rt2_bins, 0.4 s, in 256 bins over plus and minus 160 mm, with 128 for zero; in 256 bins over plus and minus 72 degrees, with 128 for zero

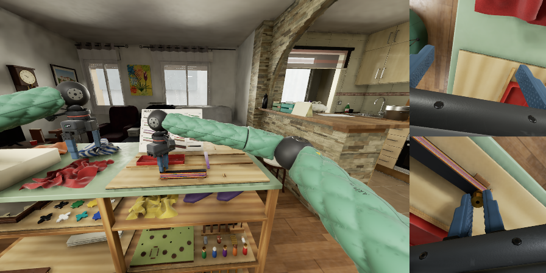R 659 269 67, 0 0 -100, -90 43 0, 15. L 590 545 165, 0 0 -100, 98 21 0, 110. Camera 153 19 372, 95 13 -29, 13 -99 0

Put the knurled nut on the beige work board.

0 128 128 130 128 128 128 255 128 128 128 128 128 128 0
